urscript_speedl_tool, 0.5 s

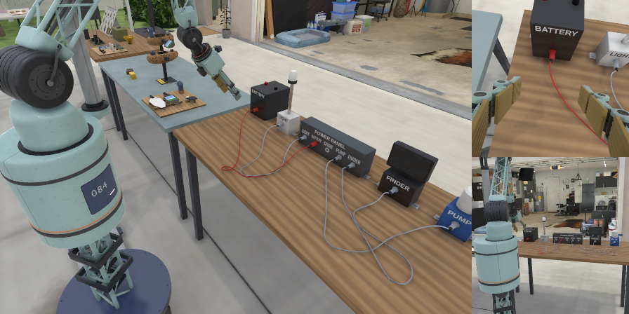R -26 557 1348, 47 83 31, 56 -1 -83, 100. Base. Camera 742, 0 57 82, 100 0 0

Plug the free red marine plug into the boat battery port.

halt
